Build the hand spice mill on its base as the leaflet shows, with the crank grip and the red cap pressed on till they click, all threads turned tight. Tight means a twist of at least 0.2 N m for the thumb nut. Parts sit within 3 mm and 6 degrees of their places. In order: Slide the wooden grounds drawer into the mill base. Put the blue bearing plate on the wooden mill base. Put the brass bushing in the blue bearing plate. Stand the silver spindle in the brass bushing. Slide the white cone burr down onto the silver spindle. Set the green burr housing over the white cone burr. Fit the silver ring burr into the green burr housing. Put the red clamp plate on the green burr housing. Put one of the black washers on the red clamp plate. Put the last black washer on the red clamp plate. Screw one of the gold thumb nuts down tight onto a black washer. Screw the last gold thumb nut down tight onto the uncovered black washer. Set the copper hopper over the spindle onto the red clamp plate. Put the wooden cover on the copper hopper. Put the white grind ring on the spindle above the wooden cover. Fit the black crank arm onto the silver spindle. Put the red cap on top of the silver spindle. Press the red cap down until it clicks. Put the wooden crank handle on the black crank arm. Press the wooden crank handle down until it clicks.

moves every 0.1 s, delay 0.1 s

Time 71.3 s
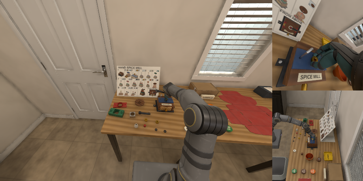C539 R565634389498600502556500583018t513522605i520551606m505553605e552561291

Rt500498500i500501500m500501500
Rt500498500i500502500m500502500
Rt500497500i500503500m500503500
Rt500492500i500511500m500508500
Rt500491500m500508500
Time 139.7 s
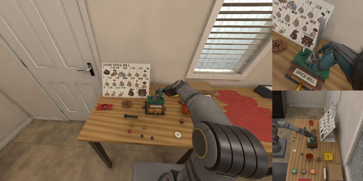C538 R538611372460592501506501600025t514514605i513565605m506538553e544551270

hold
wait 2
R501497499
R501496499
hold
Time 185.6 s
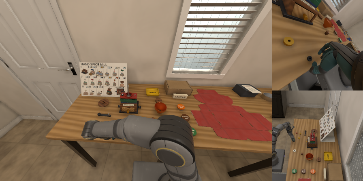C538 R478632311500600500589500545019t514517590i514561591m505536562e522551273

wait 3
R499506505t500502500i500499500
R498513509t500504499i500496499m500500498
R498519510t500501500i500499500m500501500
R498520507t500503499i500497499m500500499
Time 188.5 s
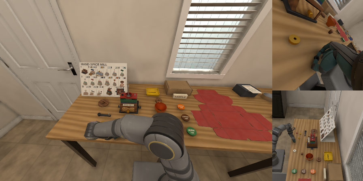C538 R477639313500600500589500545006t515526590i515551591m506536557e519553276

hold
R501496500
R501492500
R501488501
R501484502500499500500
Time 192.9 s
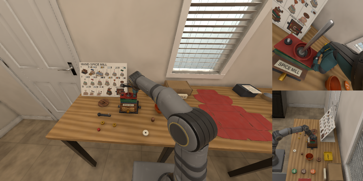C538 R499606372491599492522510597006t515525590i515550592m506537554e536550279

hold
Rt500503499i500497499
Rt500501500i500499500
Rt500499500i500501500
Rt500498500i500502500
Rt500497500i500503500
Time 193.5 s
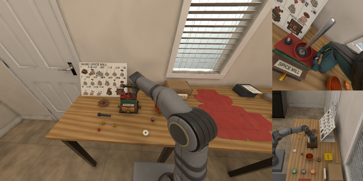C538 R499606372491599492522510597006t515525590i515551592m506537554e536550279

Rt500497500i500503500
Rt499496500i499507500m500500501
Rt500498500i499507500m500499504
Rt499499500i498506500m500500505
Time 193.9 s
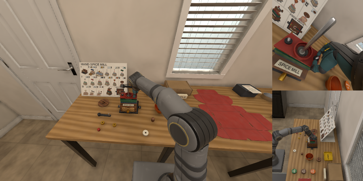C538 R499606371491599492522510597012t515522590i515554591m506537554e536550279

Ri499504500m500500505
R501499501m500500504
R501493501i499502501m500500503
R501486501500498499500i499501501
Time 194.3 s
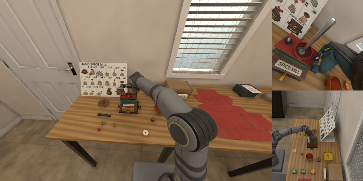C538 R499606371491599492522510597015t514521590i514560591m506537560e536550279

R501478501501496497500i500499500
R501473500501493496500i500497500
R500474500501493496500m500500501
R500478500501494496500i500498500
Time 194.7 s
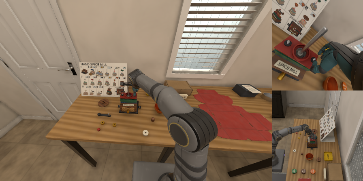C538 R499601372493599492519509598015t514520590i514560592m506537562e536550279

R501485500
hold
R501497500500499499500
R501499500500499500500
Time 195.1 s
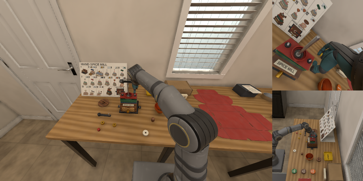C538 R499596372497600493514508599014t514521590i514558592m506537563e535550279

hold
hold
hold
hold
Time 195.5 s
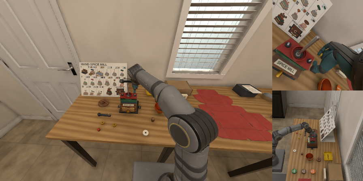C538 R499596372497600493513508599014t514521590i514558592m506537563e536550279

Rt500498503i499503504
Rt500490511i498513512
Rt500478514i498524513
Rt501474509i500523507
Rt499480502i501517499
Ri501508498
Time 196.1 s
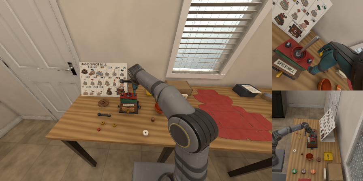C538 R499596372497600493513508599046t514501604i512581606m506537563e536550279

Rt499495499
hold
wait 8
R509497492500499499500t500510502i500489502
R516495482500497498500t500516502i500484502
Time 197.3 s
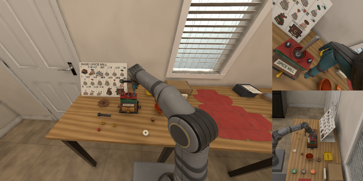C538 R499596372497600493513508599061t513490603i513589604m506537563e536550279

R513494466501495497500t499515501i500485501
R502497453501494497500t499504500i500499500
R483502447501493496500t500503500i500496500m500500498
R467509447501492496500t500501500i500498500m499500500
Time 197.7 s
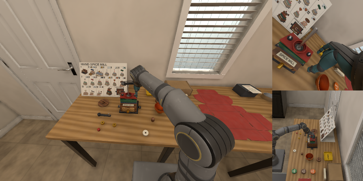C538 R502594364500600493510507599039t513505605i513574606m506537563e537547270

R455515453501492495500t500503500
R448519458501492495500i500498500m500500501
R444524464501492495500t500502500
R441527468502492496500i500496500m500500499
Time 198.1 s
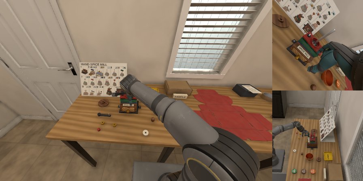C538 R491598349505600495502505600036t513506605i513572606m505537562e537546262

R441530473502492496500t500499500i500499500m500499500
R440533477502492496500t500500499i500498500
R441536481502491496500t500505500i500495500m500500498
R442539485502491497500t500499500i500501500m500501500
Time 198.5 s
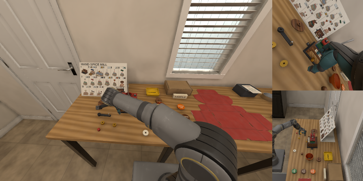C538 R474606340511599498494503600034t513506605i513570606m505536562e534547266

R444542489502492497500t500499500i500503500m500500501
R447543492502492497500t500499500m500500501
R453541495502493497500
R461536497502494498500
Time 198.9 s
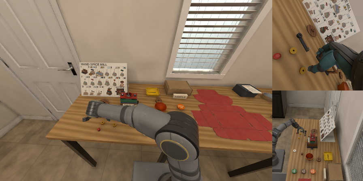C538 R457619336515599501486501599034t513507605i513570606m505536562e524551276

R474525499
R486514500501497499500
R495505500
R500501500500499500500
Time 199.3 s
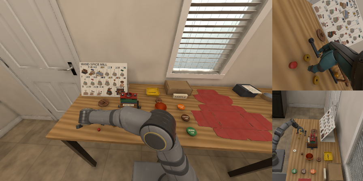C538 R447628335517599503480500598034t513507605i513571606m505537562e517557282

hold
hold
hold
hold
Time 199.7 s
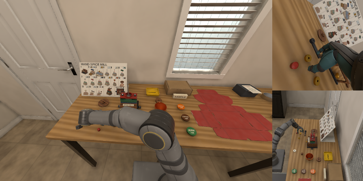C538 R446628335517598503480500598034t513507605i513571606m505537562e516557282

hold
R498504500t500504500i500496500
R495508499
R493513499t500504500i500496500
R493514499t500504500i500495500
R496513500t500504500i500495500
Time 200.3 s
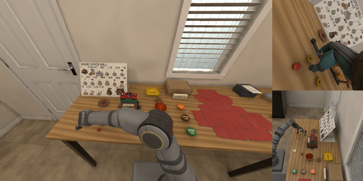C538 R445630335517598503480500598029t513511605i513567606m505537562e515558283

R498511500t500504500i500494500
Rt500504500i500494500
R500505500500501500500t500505500i500494500
Rt500505500i500494500
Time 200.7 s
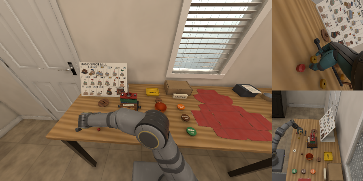C538 R444634335517598503480500598021t513515605i513561606m505537562e513560284

Rt500505500i500493500
Rt500505500i500493500
Rt500501499i500497499
Rt500506499i501494498m500500499
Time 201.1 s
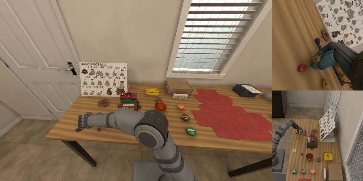C538 R444634335517598503480500598014t513520605i513555606m505537562e513560284

Rt500510498i501491497m500500497
Rt500511498
Rt500511497i501490497m500500497
Rm500500497
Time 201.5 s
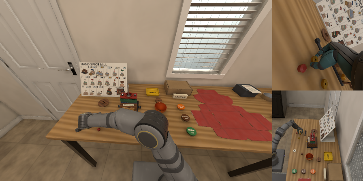C538 R444635335517598503481500598012t513520605i513554605m505537560e513560284

R501499500t501510498
Rt500507499i501493498m500500497
Rt500504499i501495499
Rt500505499
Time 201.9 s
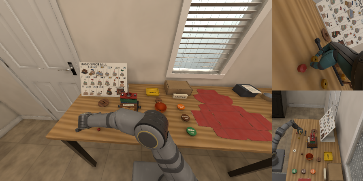C538 R444635335517598503480500598012t513521605i513554605m505537557e513560284

R501499500m500500501
hold
hold
R502491500
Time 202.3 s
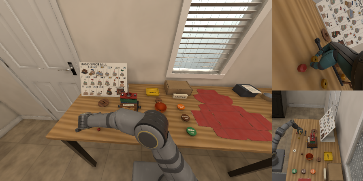C538 R444634335517598503480500598013t513520605i513554606m505537556e513560284

R502482501
R506469506500501500500
R510460511500503500500
R518453520500504500500
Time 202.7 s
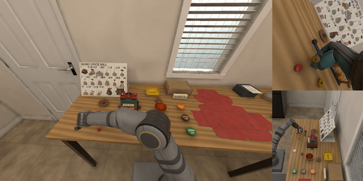C538 R444629335517598503481500598013t513520605i513554606m505537557e514559283

R524449528500505500500
R531450536500505500500
R534452540500505500500
R537456543500505500500t501507499i501493498
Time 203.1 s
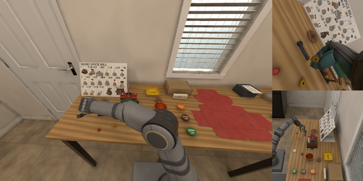C538 R451615344517598502486500599013t513520605i513554606m505537557e518556282

R539460545500505500500t501508499m500500499
R541463547500506500500i501492498
R542466548500505500500t500509498i501491498m500500498e511504515
R541471547500505500500t500510497i501490497m500500498e510506517
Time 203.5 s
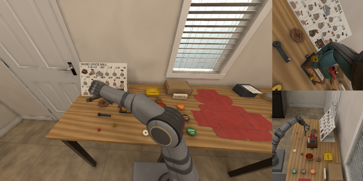C538 R462602357517598501491500600012t513521605i513554606m505537556e522555284

R539478545500505500500
R532487537m500501498
R525496528500503500500t500508499i501492498
R515500517501502500500t500505499i501494498m500501500
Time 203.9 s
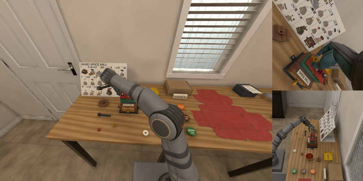C538 R473596370517599500496501600012t513521604i513554605m505537553e525557289

R509502509i501495499m500500502
Rm500499503
hold
hold
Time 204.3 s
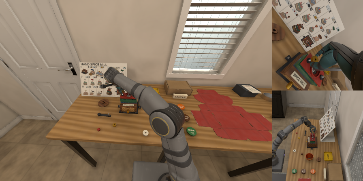C538 R476597373517598500497500600013t513521604i513554606m505537555e525558290

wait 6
R501500500
R500502499501500499500
R500504499
R500505499502499498500
R501505500
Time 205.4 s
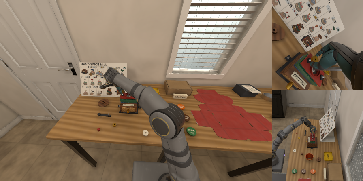C538 R476597373518598501497499600012t513521604i513554606m505537556e525558290

R501505500
R501506500500500500500
R501507500
R501506500
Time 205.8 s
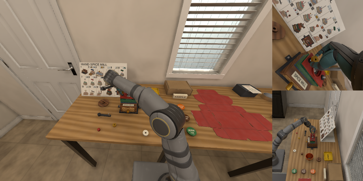C538 R476599373519598503496498600012t513521604i513554606m505537556e525558290

hold
R501502500
hold
hold
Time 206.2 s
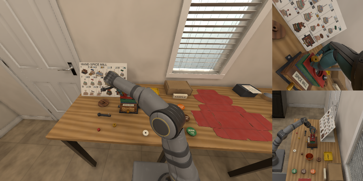C539 R476601373519598502497498600012t513521604i513555606m505537556e525558290

R501499497t500502500i501496499
R502499494499500501500t500501500i500499500
R502498490t500499500i500501500
R503498488498500502500t500497500i500501500
R506498488t500496500i500499499
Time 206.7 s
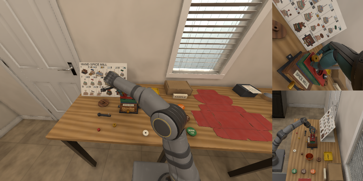C539 R476601371518598502497499600015t513521604i512560607m505537556e526557289

R509499488t500496500i500497499
R511499488t500492500i501501498m500500502
R511499487t500491500i501501498m500500504
R508499486t500494500m500500505
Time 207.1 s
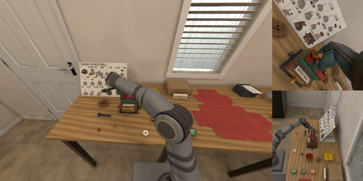C539 R478601368517598501497500600026t513515604i512571606m505537557e528555286

R505499485t500498500i501495499
R500498485i501493500m500500502
R496498485i501491500m500500501
R491498487i502490500m500500501
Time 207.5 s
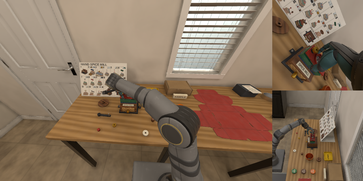C539 R480601365518598501497500600032t513511604i512574604m505537561e530553282

R487499490i503490500
R485500495i503493500
R486501501i502497501
R489500505i500502501
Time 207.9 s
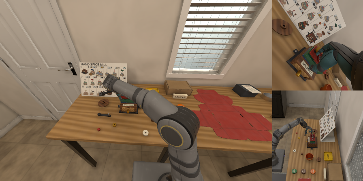C538 R476600362517598501497500600026t513511604i514563604m505537562e529552282

R492499509i499504501
R494499511i499505500
R497500514i499506500
R501500515i499508500
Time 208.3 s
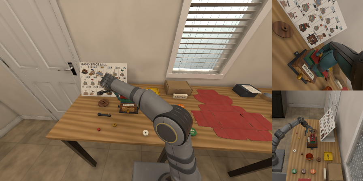C538 R473600364517598500497500600025t513511604i513561605m505537562e527554285

R506499515i499510500
R511500513i498510500
R515499510i498510500
R518500506i497509500
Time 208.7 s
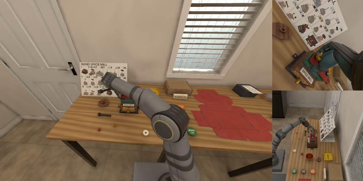C538 R474600368517599500496500600029t513511604i514568605m505537562e526556287

R517499501i497503500
R514500495
R511500492i500495500
R508499489i501493500
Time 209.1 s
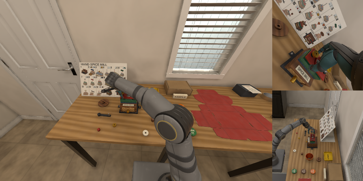C538 R478601368517598501497500600032t513511604i511575605m505537562e528555286

R505499487i502492501
R500499486i502492501
R496499486i502491500
R491500488i502490500
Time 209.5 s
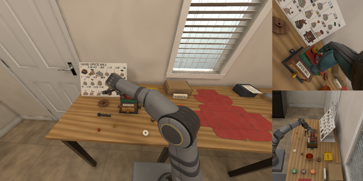C539 R480600365517598501497500600031t513511604i511572605m505537562e530552282

R487500490i503491500
R486501495
R486501500i502499500
R489500505i500503500
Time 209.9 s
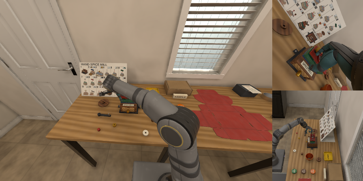C538 R476601362517598501497500600026t513511604i514562605m505537562e529552281

R491500509i499505500
R494499511i499505500
R498500514i499506500
R502500515i499507500
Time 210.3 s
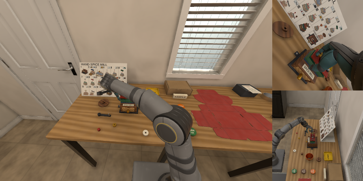C538 R473601364517598500497500600025t513511604i513562605m505537562e527554284

R507500515i499509500
R511500513i498510500
R515500511i497510501
R518500507i497510501
